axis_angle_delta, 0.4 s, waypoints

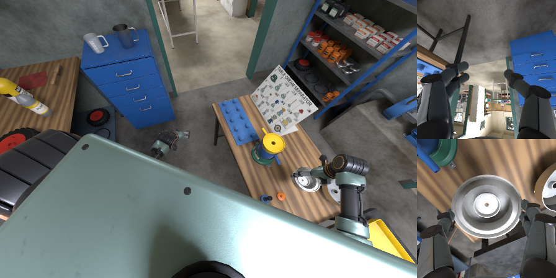R 421 -386 195, 1 -1 -100, 17 -99 1, 114, tips 0 -65 147, 12 66 148, -12 66 148. L 448 345 137, 58 16 -80, -26 97 0, 63, tips 0 41 146, 12 -39 147, -12 -39 147. Base. Camera 111 22 904, 42 17 -89, 37 -93 0

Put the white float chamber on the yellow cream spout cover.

right position: 8.3 10.9 6.1; rotation: 0.68 0.63 0.37 0.2; gripper: 9.9; thumb: 0.0 2.8 0.2; index: 0.0 -2.2 0.3; middle: 0.0 -2.2 0.3
left position: 0.0 0.0 0.0; rotation: -0.96 0.12 -0.25 0.1; gripper: 6.3; thumb: 0.0 0.0 0.0; index: 0.0 0.0 0.0; middle: 0.0 0.0 0.0
base: 0.0 0.0 0.0
